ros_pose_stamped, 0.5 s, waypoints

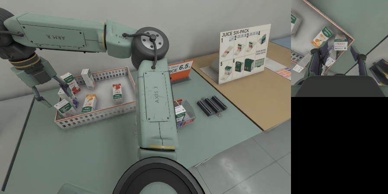R 437 431 986, 0 -1 -100, -94 35 0, 66. Base. Head 15 48. Camera 232 21 1323, 65 17 -74, 26 -97 0
pose: {position: {x: 0.4371, y: 0.4314, z: 0.9857}, orientation: {x: 0.570, y: -0.821, z: 0.004, w: 0.003}}
gripper: {position: 0.0660}
base: {forward: 0.0000, left: 0.0000, turn_left: 0.000}
head: {pan: 0.260, tilt: 0.836}

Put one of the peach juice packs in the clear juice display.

pose: {position: {x: 0.4364, y: 0.4384, z: 0.9847}, orientation: {x: 0.554, y: -0.833, z: 0.001, w: -0.002}}
gripper: {position: 0.0690}
base: {forward: 0.0000, left: -0.0002, turn_left: 0.000}
head: {pan: 0.260, tilt: 0.834}
